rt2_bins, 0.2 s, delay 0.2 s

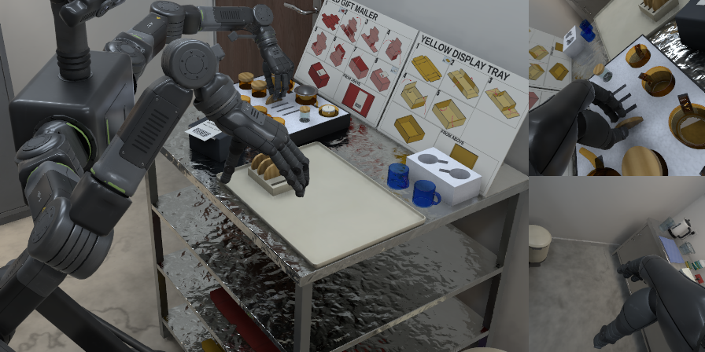R 428 -356 415, 0 -1 -100, 100 0 0, 96, tips 15 -12 123, 21 106 124, 4 106 125, -13 107 122, -28 104 102. L 336 655 72, 1 -2 -100, -67 74 -3, 13, tips 15 -33 125, 24 -61 126, 7 -61 126, -10 -42 59, -22 -41 54. Base. Camera 550 -1325 1036, -10 84 -53, 99 12 0

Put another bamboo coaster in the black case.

0 128 128 128 128 128 128 0 128 128 128 128 128 128 128 128 128 128 128 128 128 128 128 131 96 142 128 128 128 220 128 128 128 128 128 128 128 128 127 128 127 129 128 128 128 128 128 128
